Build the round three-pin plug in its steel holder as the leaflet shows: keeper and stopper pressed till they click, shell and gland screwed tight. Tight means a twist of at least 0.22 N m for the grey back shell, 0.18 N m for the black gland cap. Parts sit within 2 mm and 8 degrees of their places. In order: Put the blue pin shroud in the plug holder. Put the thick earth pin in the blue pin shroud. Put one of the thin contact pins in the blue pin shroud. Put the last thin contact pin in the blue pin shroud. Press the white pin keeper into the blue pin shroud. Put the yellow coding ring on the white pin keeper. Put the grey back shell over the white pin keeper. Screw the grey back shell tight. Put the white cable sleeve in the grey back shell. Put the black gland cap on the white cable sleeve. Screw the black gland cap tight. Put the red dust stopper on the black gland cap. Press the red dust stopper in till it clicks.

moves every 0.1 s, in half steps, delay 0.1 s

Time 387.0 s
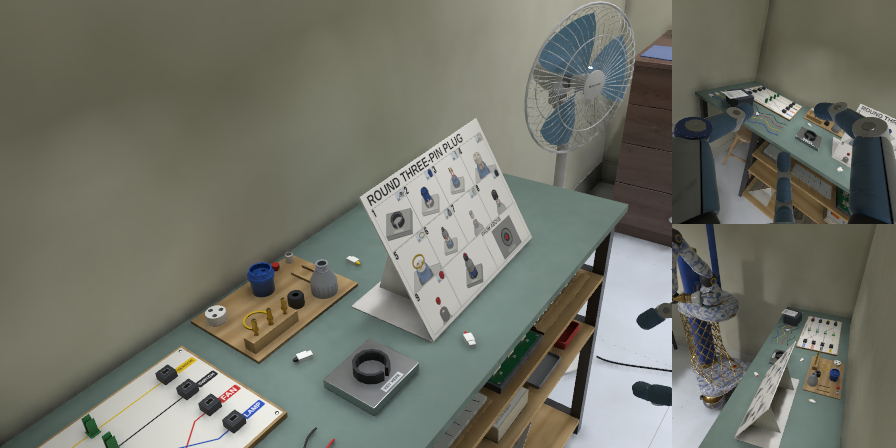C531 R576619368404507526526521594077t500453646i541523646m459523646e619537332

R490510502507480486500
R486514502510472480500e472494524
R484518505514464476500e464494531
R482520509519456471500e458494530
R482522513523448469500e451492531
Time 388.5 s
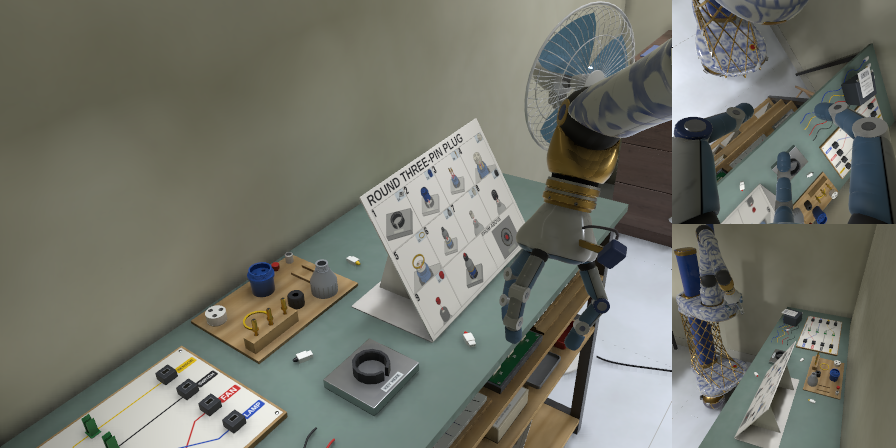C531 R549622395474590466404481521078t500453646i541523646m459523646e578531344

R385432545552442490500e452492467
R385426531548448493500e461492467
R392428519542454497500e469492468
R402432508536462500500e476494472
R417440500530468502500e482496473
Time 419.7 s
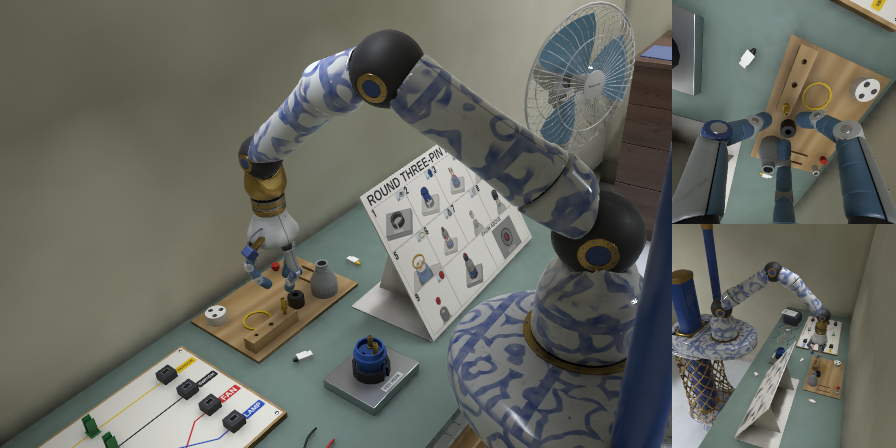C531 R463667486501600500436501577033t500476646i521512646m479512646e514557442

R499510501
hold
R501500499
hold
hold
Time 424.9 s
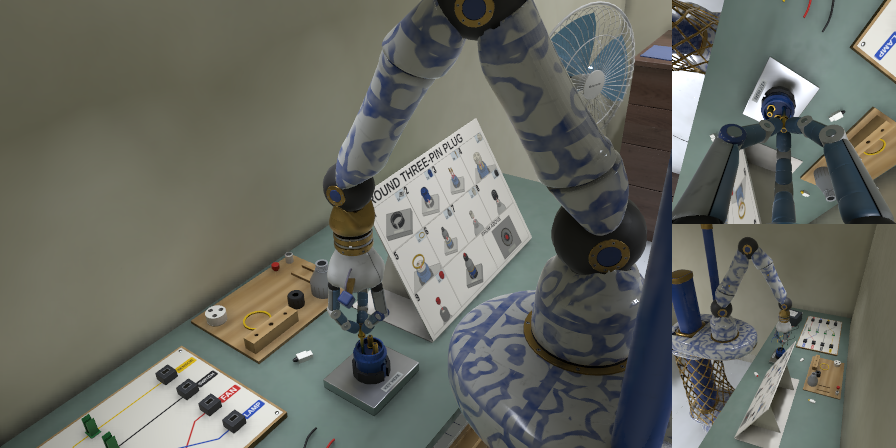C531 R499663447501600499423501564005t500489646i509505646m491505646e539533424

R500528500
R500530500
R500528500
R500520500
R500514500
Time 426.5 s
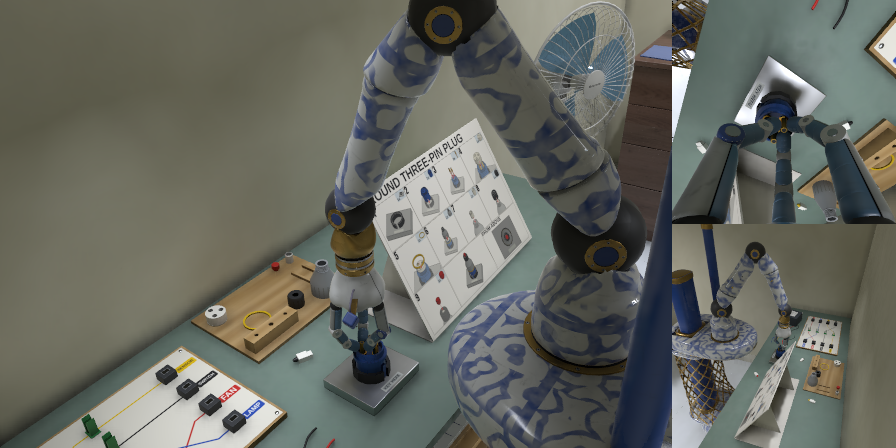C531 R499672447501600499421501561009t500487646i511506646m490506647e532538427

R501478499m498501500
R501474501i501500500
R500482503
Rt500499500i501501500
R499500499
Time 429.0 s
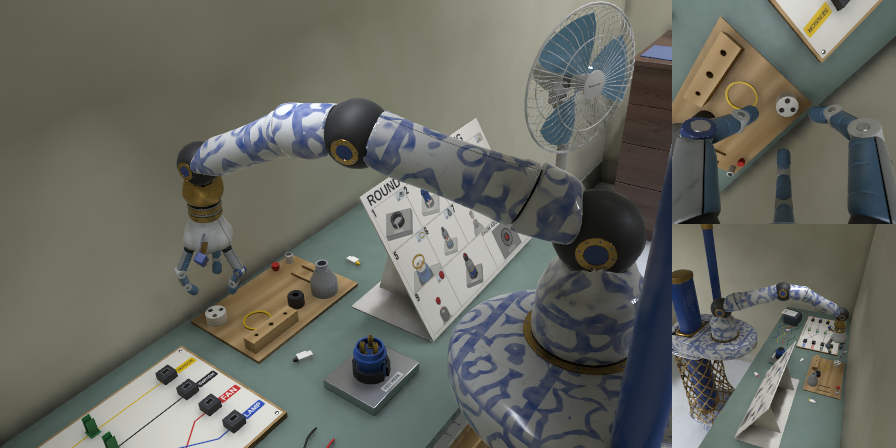C531 R429670491493600503411492545065t500459646i535520646m465520646e502586450

R494548503
hold
R500504500
hold
hold
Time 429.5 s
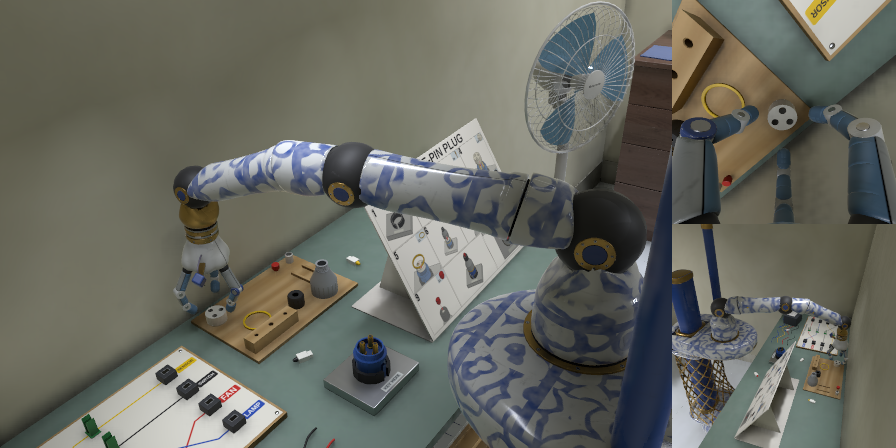C531 R427681492494600502411493545065t500459646i535520646m465520646e501598453

hold
hold
hold
R499510501t500504500i496498500m504498500
R500522503
R501526501503500500500t500504500i496498500m504498500
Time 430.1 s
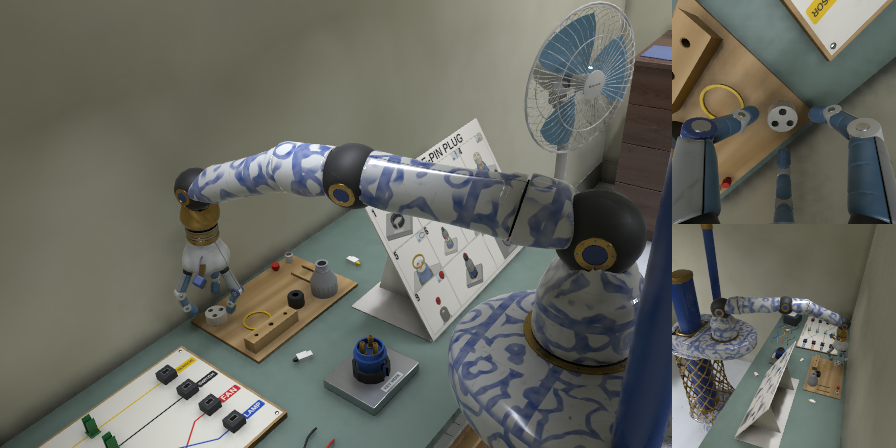C531 R427682492493600503411493545062t500461646i533520646m466519647e501599453

R500524500t500504500i496498500m504498500
R500518500500500500500t500504500i497498500m504498500
R500510500t500504500i497498500m504498500
R500504500t500504500i497498500m504498500
Rt500504500i497498500m504498500
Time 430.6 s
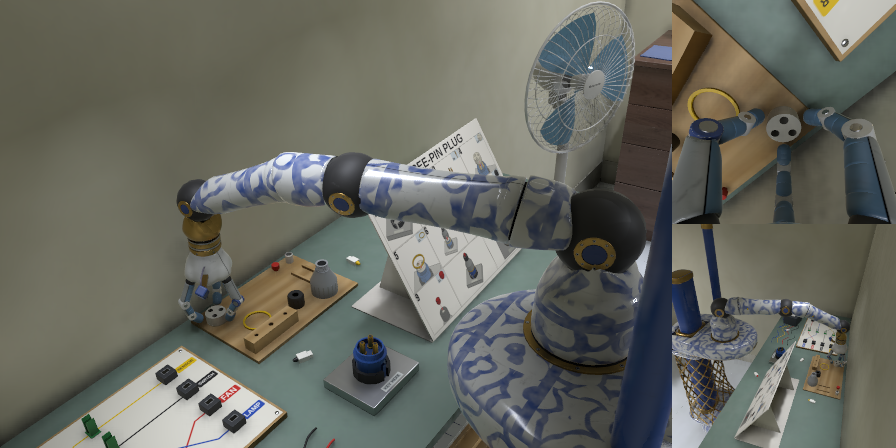C531 R427687493493600503411493545050t500467646i528517646m472516646e500603453

Rt500504500i497498500m504498500
Rt500504500i497498500m504498500
Rt500504500i497498500m504498500
Rt500504500i497498500m504498500
Rt500499500i497498500m500499500
Rt500503499i496497499m505497498
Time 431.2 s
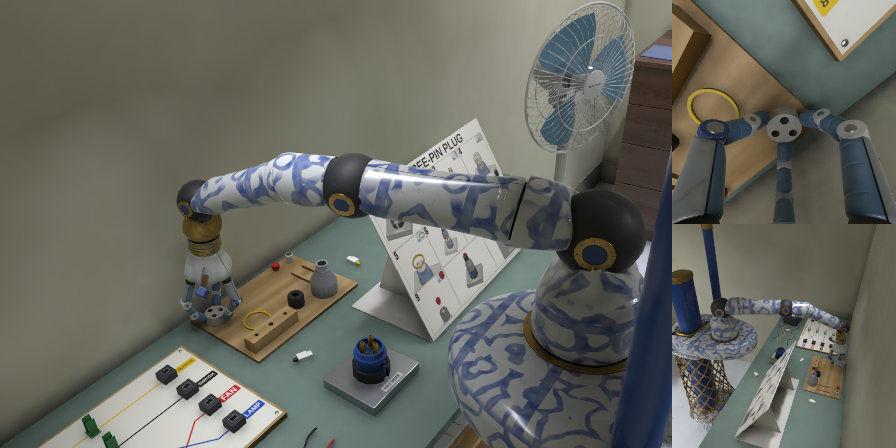C531 R427687493493600503411493545039t500473646i524514646m477514647e500603453

Rt500509496i488493495m513492494
Rt500515494i484491492m518490491
Rt500512496i487493494m514492494
Rt500511496
hold
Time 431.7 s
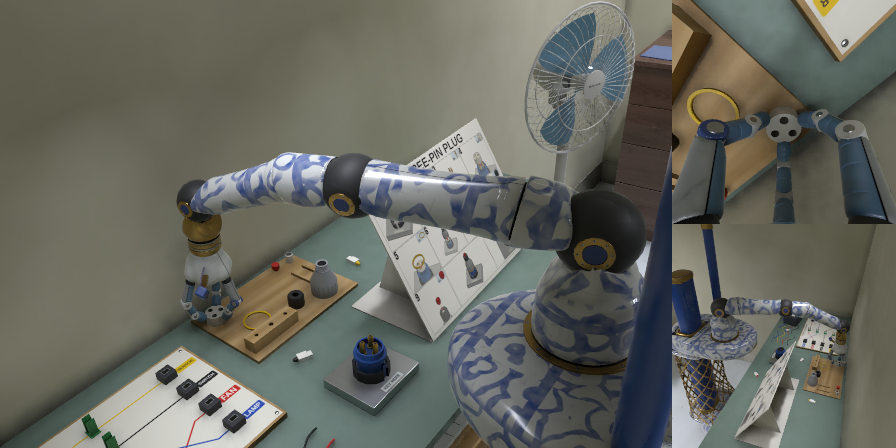C531 R427687493493600503411493545036t500474646i523513646m478513646e500603453

R500496500
R501472499
R506444497500496500500
R518416490500488500500
R532400482500482500500
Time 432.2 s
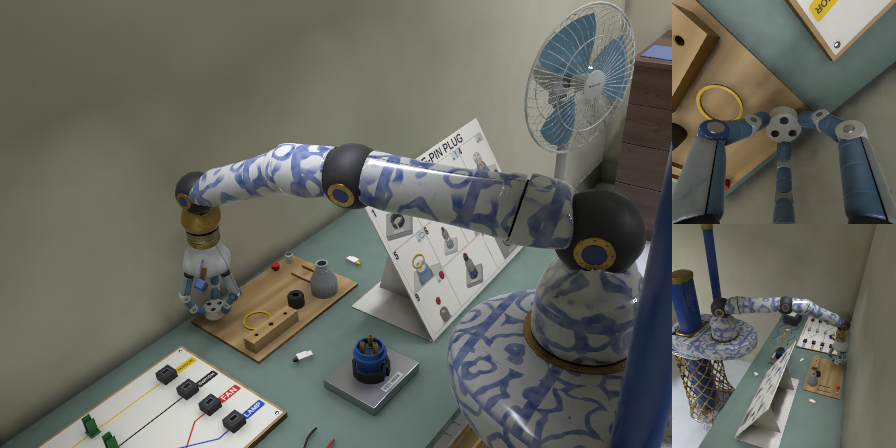C531 R428681492493600503410492543036t500474646i523513646m478513646e501597452

R559408467500474500500t500512495i486491493m515491493
R583428452499470499500t500514495i484490492m517490492e550358460
R600454441500468497500t500516494i482489491m519489491
R607478437500466497500
R610492437499466496500t500515494
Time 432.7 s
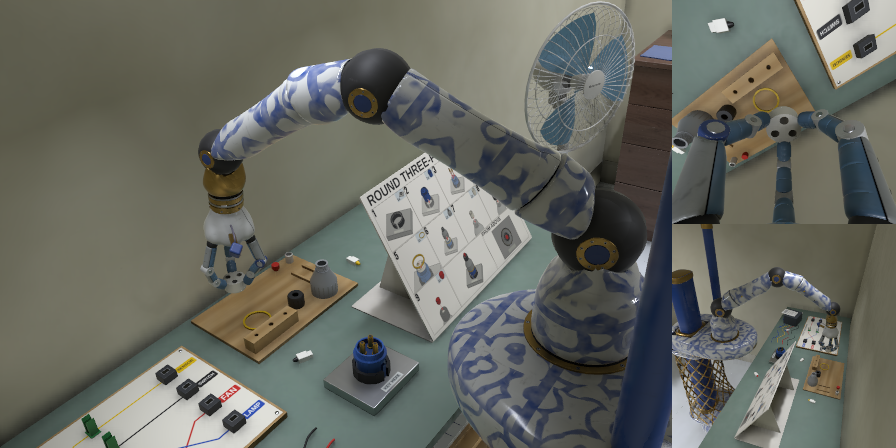C531 R445661482491600502403491521035t500474646i523513646m478512646e512560443

R610498437499468496500
R610500434499468499500
R611500436499468499500
R611500438499466496500
R608500438499466496500
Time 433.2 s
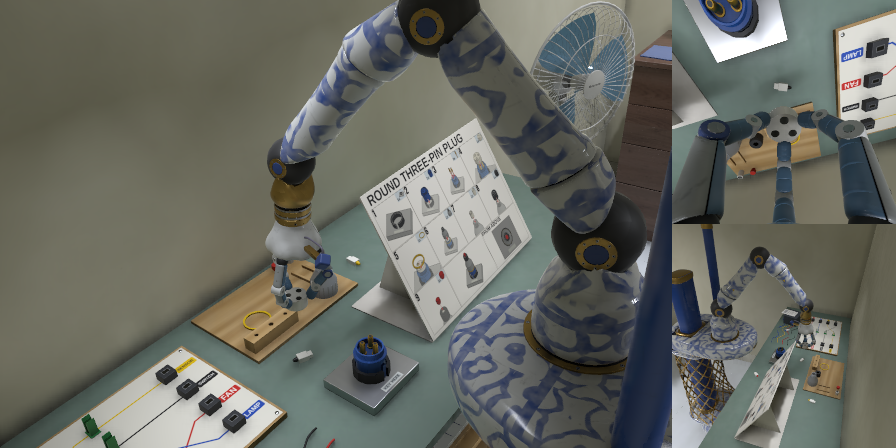C531 R475660464491600500401491490035t500474646i523513646m479513646e531539437

R607500440497472497500
R600504443499478499500
R569520460500486497500
R535534479
R513526494
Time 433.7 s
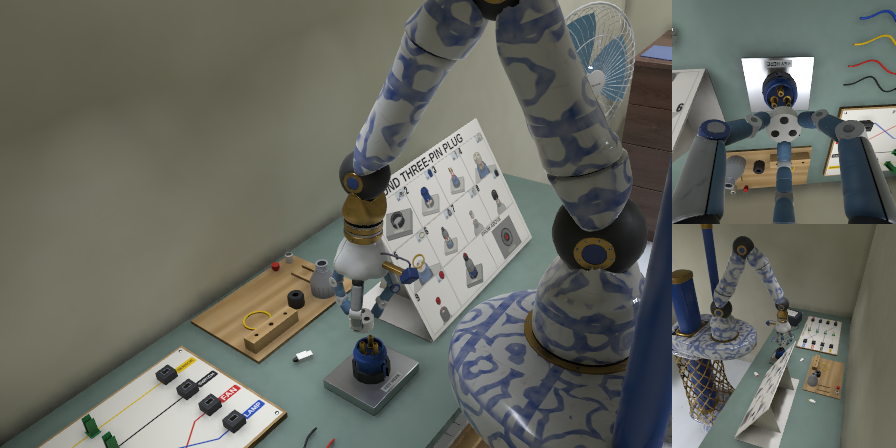C531 R501661449492600498406492467035t500474646i523513646m479513646e546531432

R504510499
hold
hold
hold
hold
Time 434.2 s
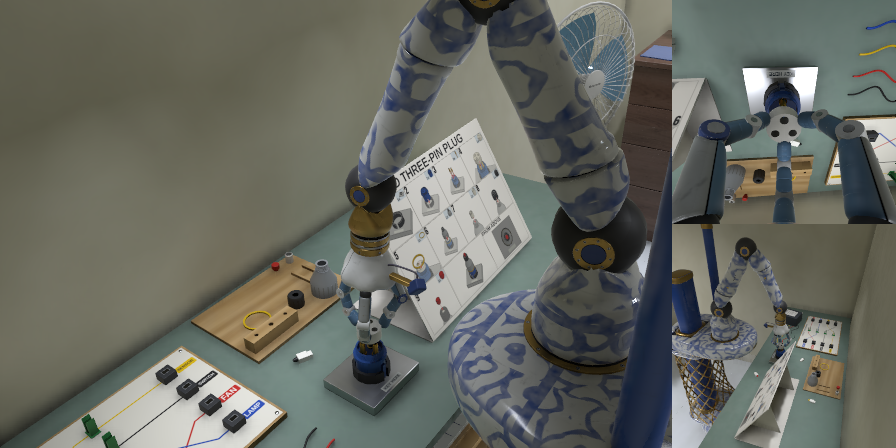C531 R502665448493600498406493467035t500474646i523513646m479513646e544532433

hold
R497504500496498498500
R496510498495496497500i482488491m518489491
R497510500
R500508500499500499500
R501510499
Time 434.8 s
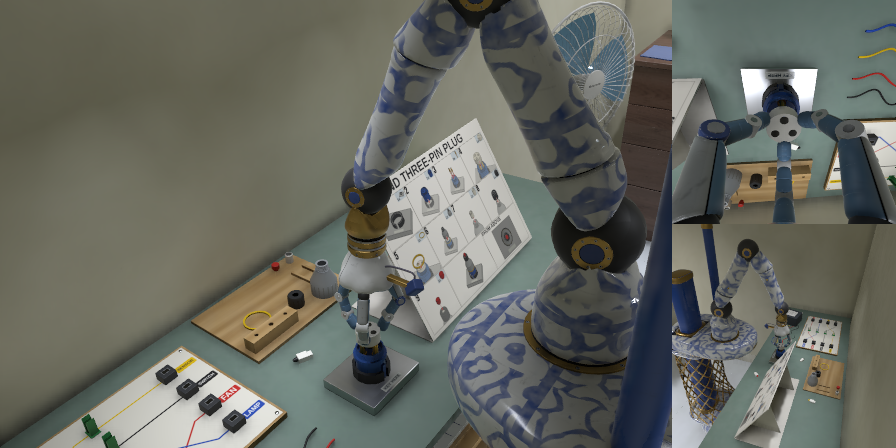C531 R502667448495600495406493466035t500474646i523513646m479513646e542533435

R500512500
R500516500
R500518500
R500520500
R500520500
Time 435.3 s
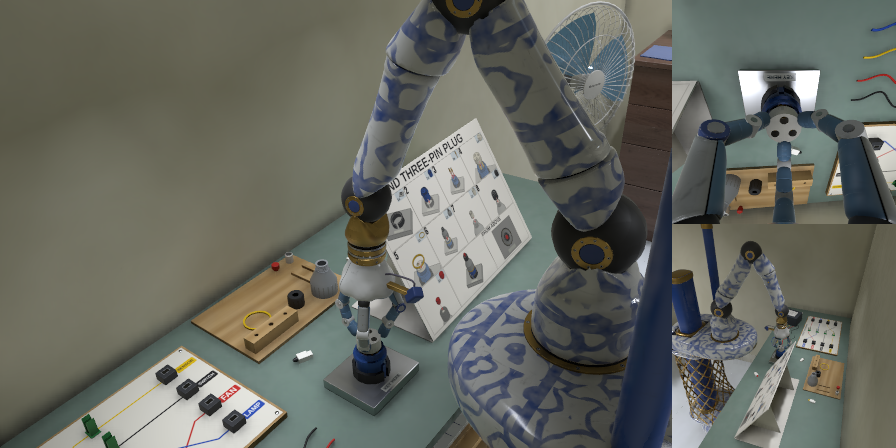C531 R502670448495600495406494466035t500474646i523513646m479512646e539535437

R500518500
R500518500
R500520500
R499522499
R499522499
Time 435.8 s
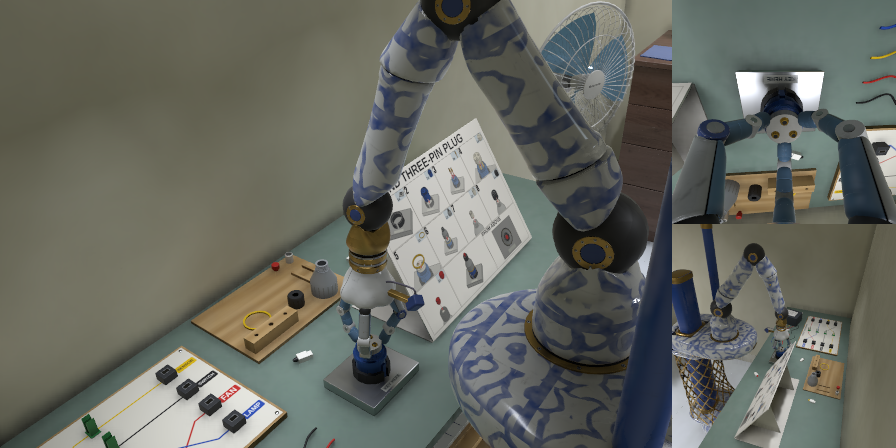C531 R502674448495600495406494466035t500474645i523513646m479513645e536537439

Ri481489491m518489491
R499516499
R499510499
R499504499
R499498499
hold
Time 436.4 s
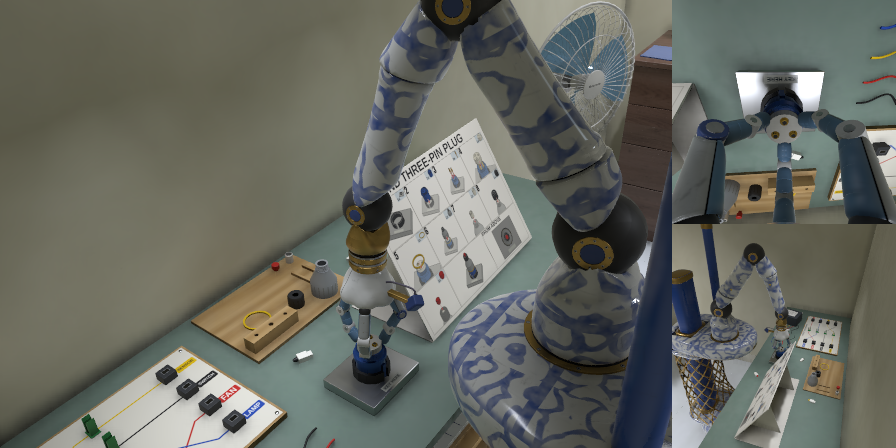C531 R502674448495600495406494466035t500474645i523513645m479513645e536537438

R500500500
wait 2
R500502500t500508497i490495496m510495496
Rt500500499i499500500m501500500
Rt500499500i501500500m499500500
R500500500t500498500i501500500m499501500
R500494500t500498500i502501500m498501500
R500488500t500497500i502501500m498501500
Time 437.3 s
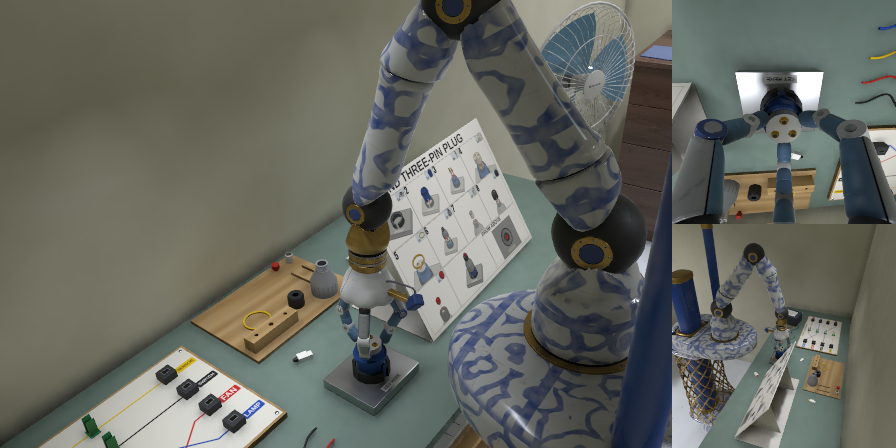C531 R502673448495600495406494466039t500472646i525514646m477513645e537537439

R499468501t500491500i508505500m491505500
R493452507501500501500t500486501i512507501m487507501
R464458526504500507500m488507501
R433474551508502515500
R414488566513504523500i503502500m496502500
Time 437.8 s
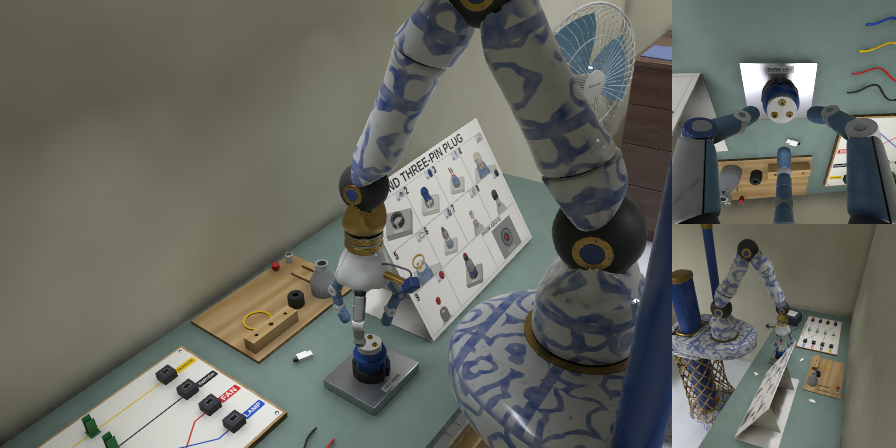C531 R498665451492600496406492466064t500458646i535520647m466520646e542533436

R411496569515506526500m498501500
R408498568513506521500i501501500e464526516
R407500570509504513500e454534514
R405500571505504503500e444542518
R405502571502506493500
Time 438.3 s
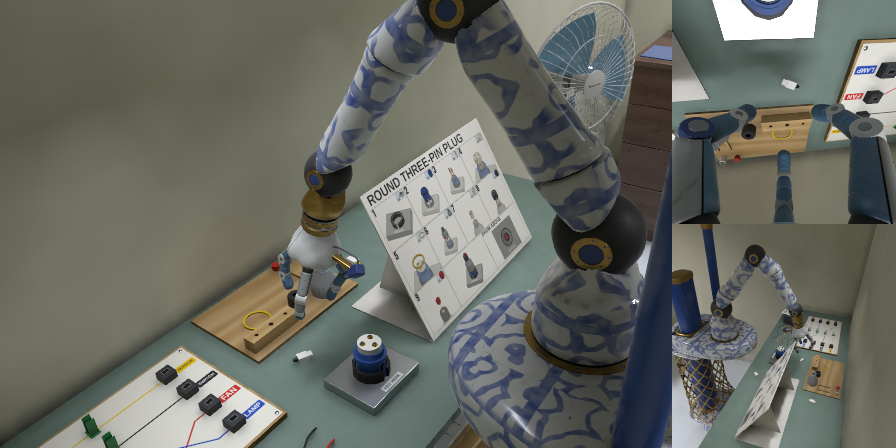C531 R474663470476597507407479468071t500456647i538522647m462522646e534539441

R405514571494506481500
R410532567490504474500
R430560551490504474500
R453580534493504480500
R475576517496502490500
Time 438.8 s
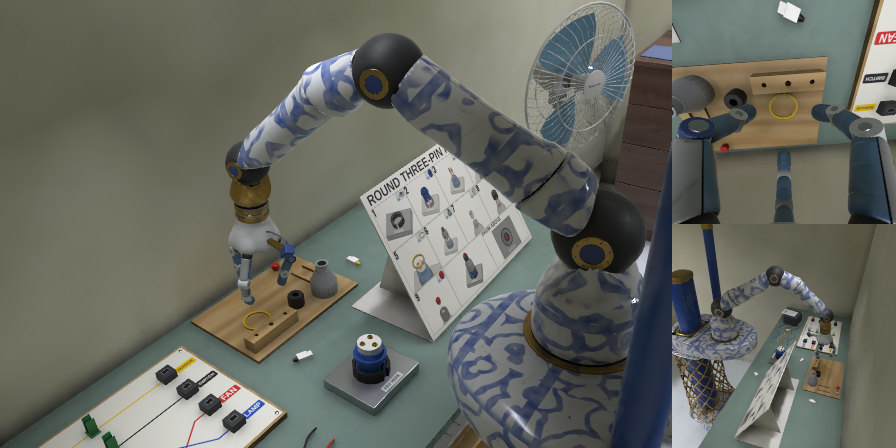C531 R451670487495600502404495473071t500456647i538522647m462522646e513564450

R491558505499500499500
R500530500
R500510500
hold
hold
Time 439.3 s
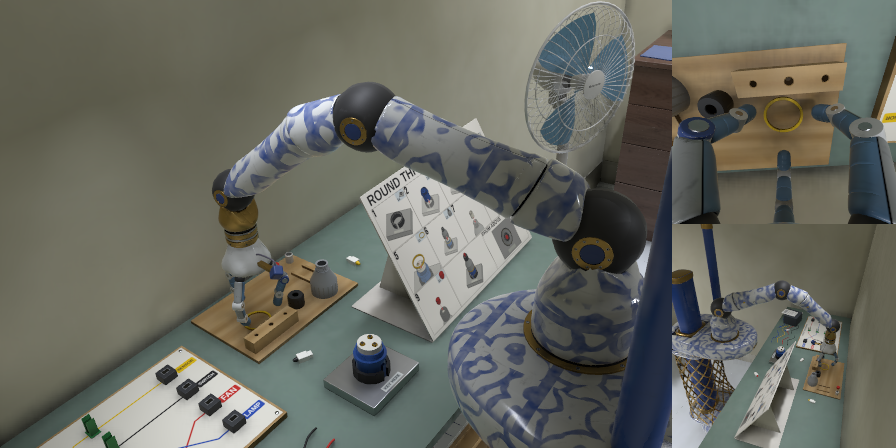C531 R448683490500600499403500474071t500456647i538522647m462522646e507577453

hold
hold
hold
R501510501t500505500i496497500m504498500
R501522501501500499500
R500528503t500505500i496497500m504498500
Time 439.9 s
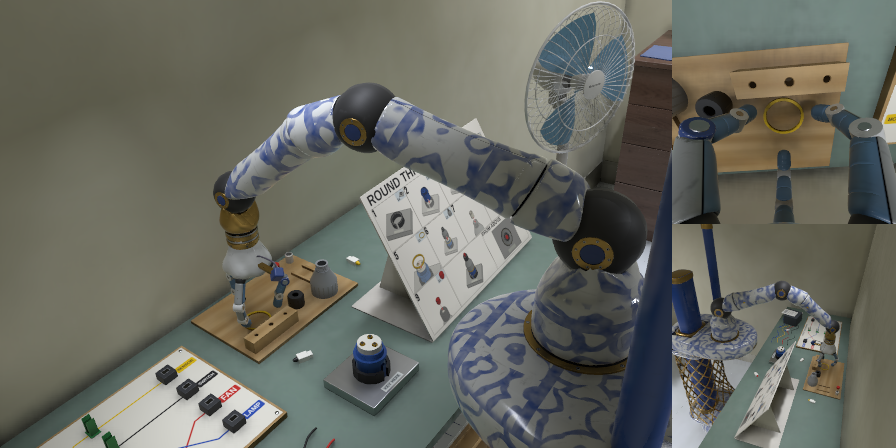C531 R448685490500600500403500474068t500458647i536521647m464521646e507577454

R499526501t500505500i495498500m504498500
R500520500t500505500i495498500m504497500
R500510500t500505500i495498500m504497500
R501504499t500505500i495497500m504497500
Rt500505500i496497500m504498500
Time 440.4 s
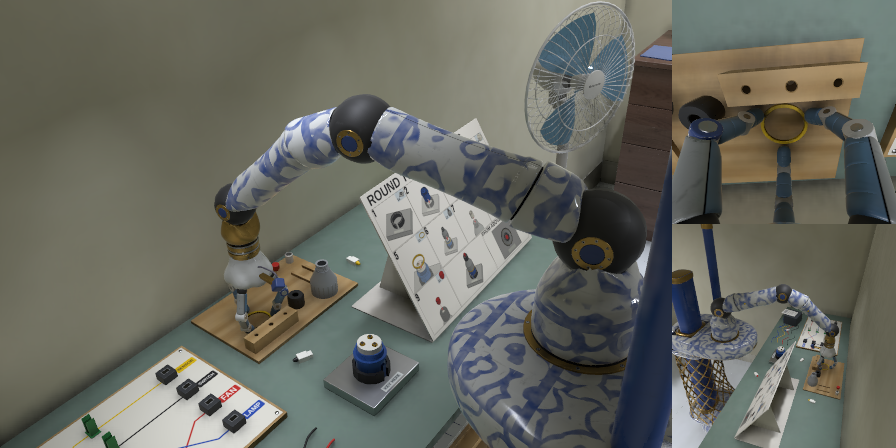C531 R448690490500600500403500474053t500466647i530518647m469517646e506582454

Rt500505500i496497500m504498500
Rt500499500i500499500m501500500
Rt500503499i495497498m504498499
Rt500506498i492495497m507496498
hold
Ri493496498m507496498
R500498500t500504499i493496498m507496498
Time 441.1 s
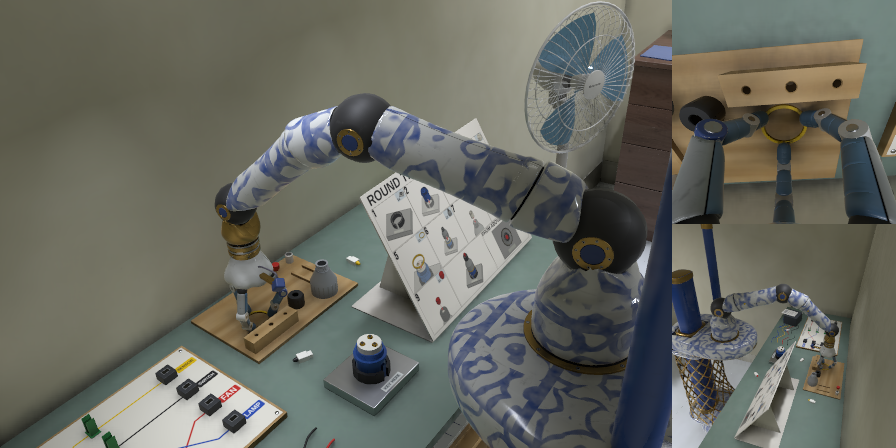C531 R448690490500600500403500474041t500473645i525514646m474515646e506581454

R501478501i492496498m508496498
R504450499t500506498i491495497m509495497
R513420491500502500500i490495497
R525402480500504500500
R547408463499506499500
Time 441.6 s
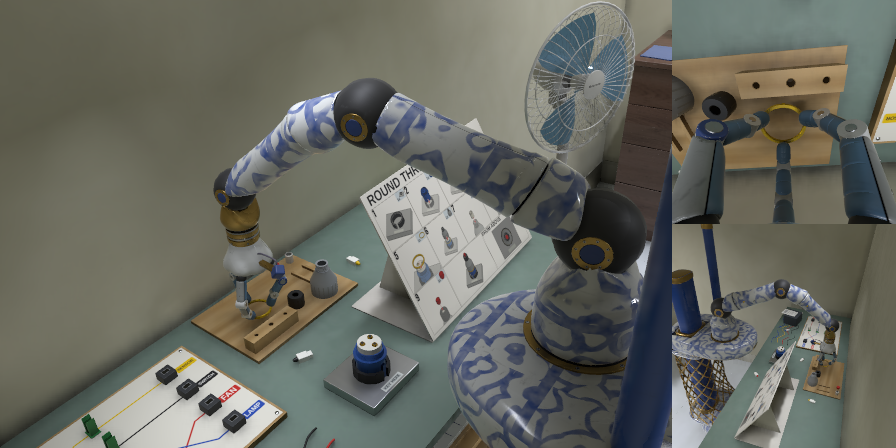C531 R449680489500600500403500474041t500473646i525514646m474514646e508573452

R568424447499506499500
R582450435499506499500
R592474429e552424451
R596488428500504497500
R598496426500506497500
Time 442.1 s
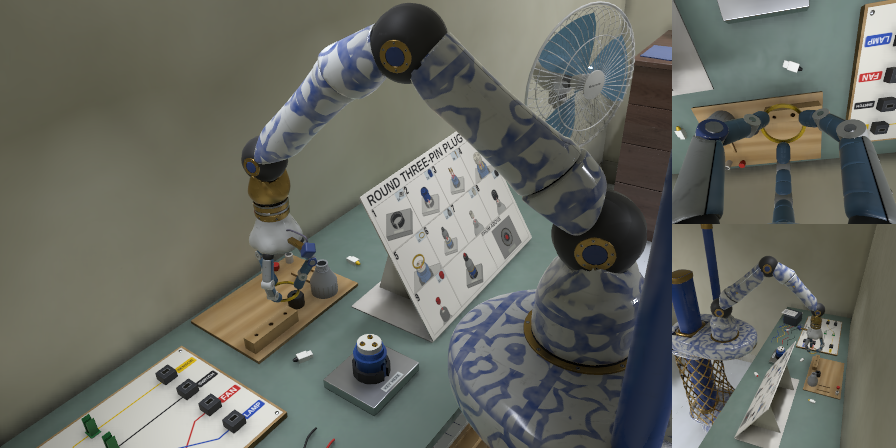C531 R468663474499600500402499479041t500473646i525514646m474514646e522548441

R598500426497506497500
R596500428497506497500
R595500429499506499500
R589504434
R562520455
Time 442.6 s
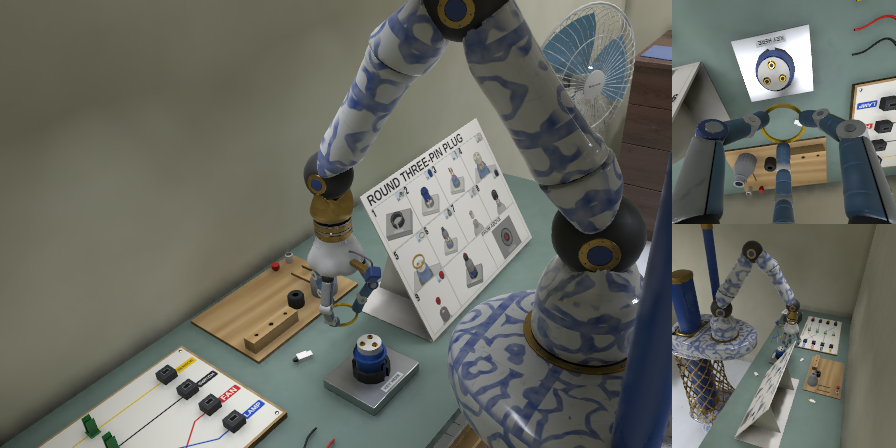C531 R493662454499600500401499485041t500472646i524514646m474514646e538534431

R530534479499502496500
R509526492
hold
hold
hold
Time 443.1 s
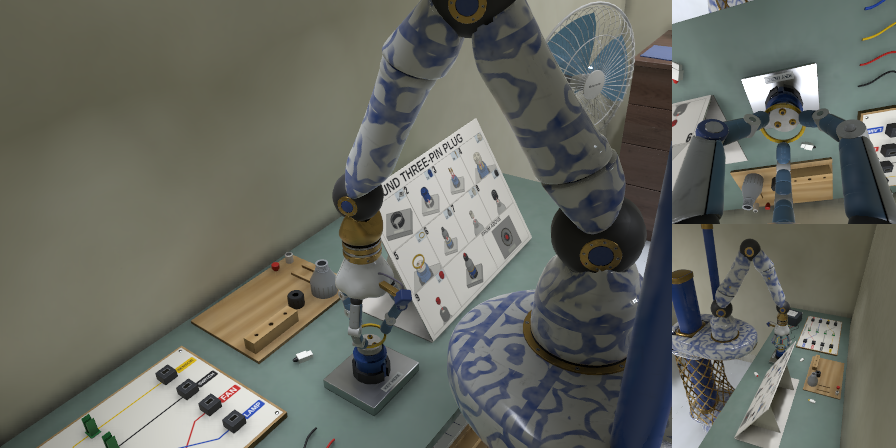C531 R502667448501600500401501486041t500472646i524514646m474514646e539534429

hold
hold
hold
R497512500499500501500
R497522500498500504500
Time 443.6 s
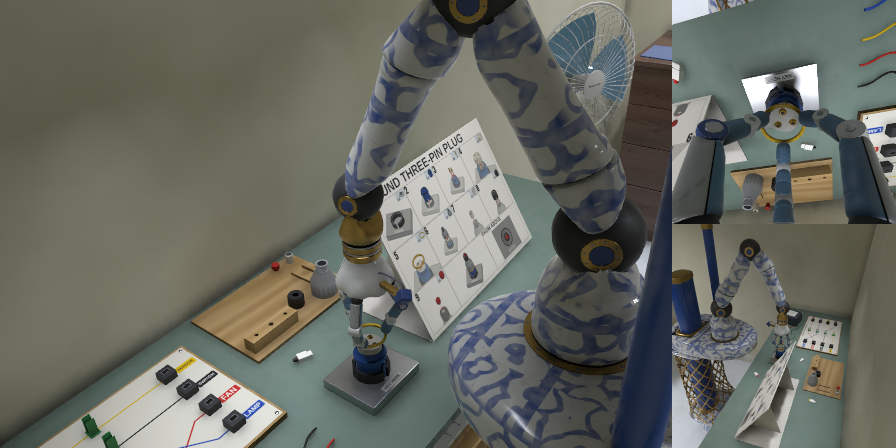C531 R502667448500600500401500486041t500472646i524514646m474514646e539534429

R497522500
R500516500
R500510500
R500508500
R500508500
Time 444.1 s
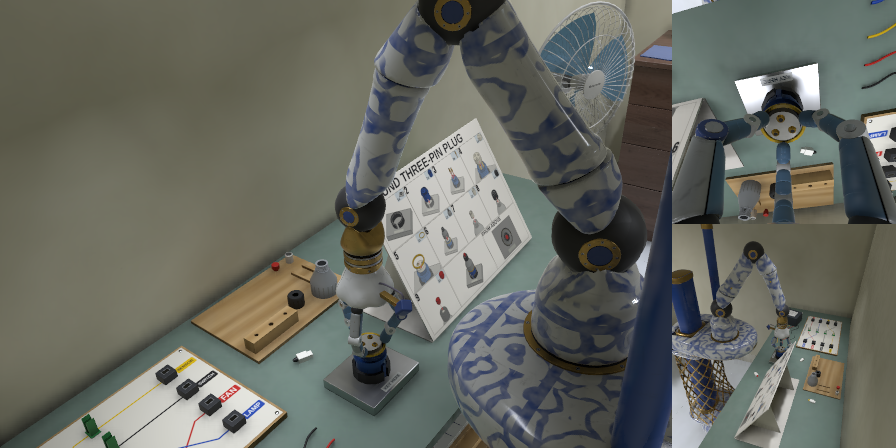C531 R502672448499600499401499486041t500472646i524514646m474514646e535536432

R500510500
R499508501
R497506500
hold
hold
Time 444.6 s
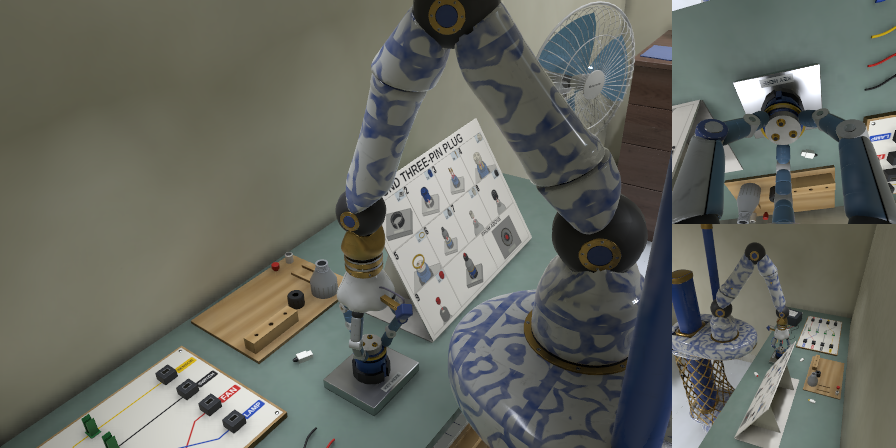C531 R502674448499600499401499486041t500472646i524513646m474514646e534537433

R500500500
hold
hold
hold
R500500500
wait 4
R499500501500494500500t500503499i494497498m507497498
R499502501500490500500t500492501i505503500m496503500
R499498501500492500500t500481501i516510501m486510501
R499490501t500478501i519512501m482512501
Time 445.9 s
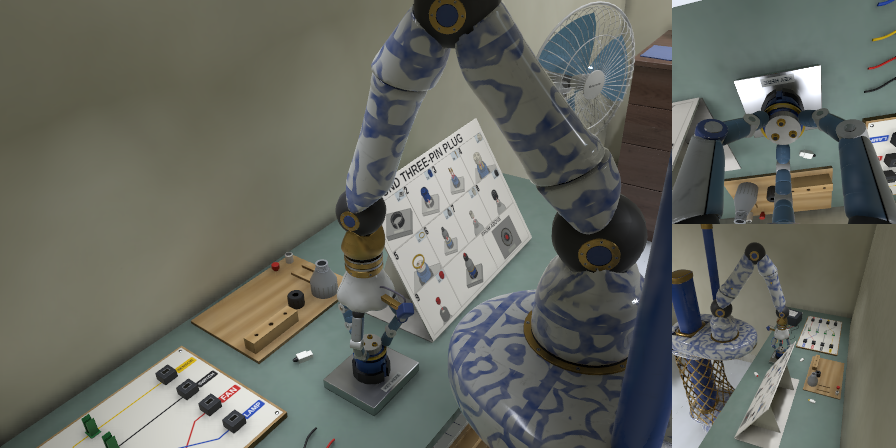C531 R502674448499600499402499482041t500471646i525513646m474514646e534537433

R500468500
R493450501501502501500
R458454516503510506500
R419470532504520513500
R397486541505530520500
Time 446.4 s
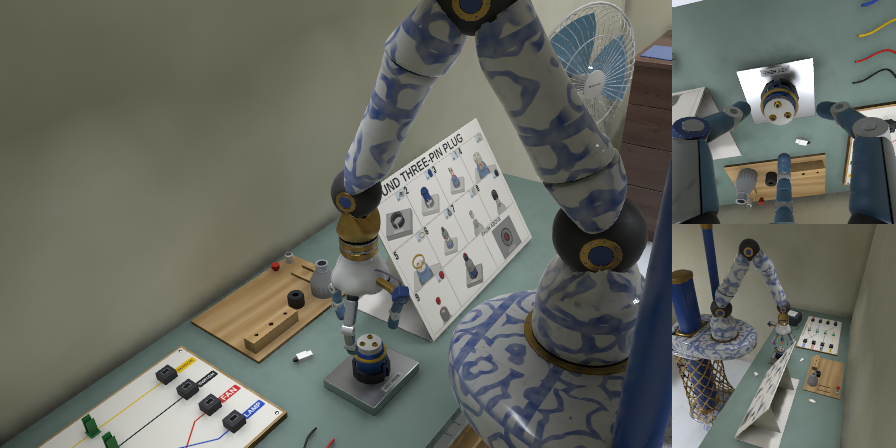C531 R498665449497600500401497484084t500450647i543525647m457525647e539534430

R391494543506536527500
R392498551506540527500
R400500562502540523500
R423502582499540517500
R452500602497540508500
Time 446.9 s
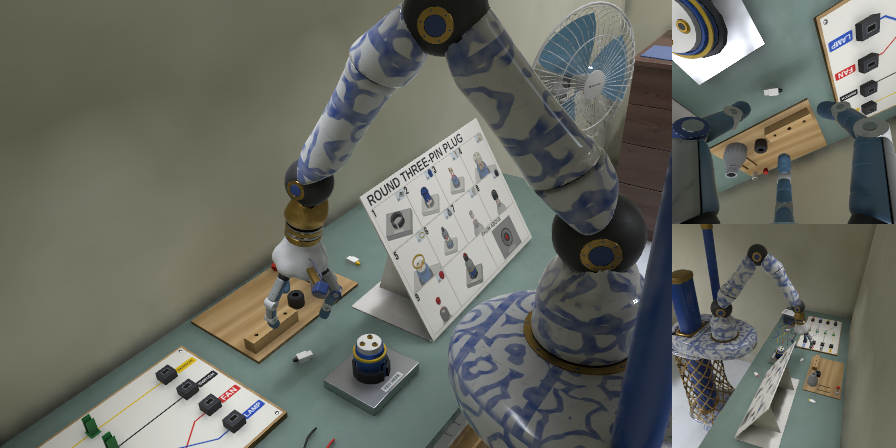C531 R469663463478597508404477516085t500449647i543525647m457525647e529540433

R492500611495540497500
R525500615491540490500
R547500613488540484500
R559502608484538479500
R558506601486534481500e484544554
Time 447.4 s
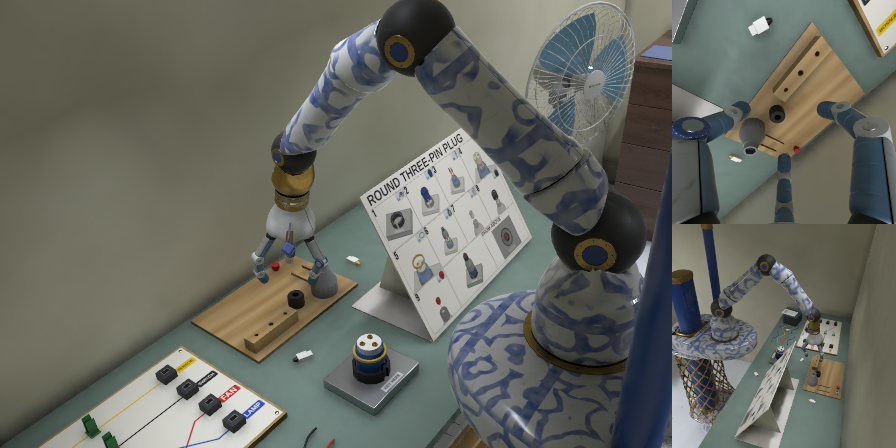C531 R469663493487599508416485553085t500449647i543525647m457525647e523549445

R553514592488526484500e487546552
R533530559492516491500
R514542525
R504530504
hold
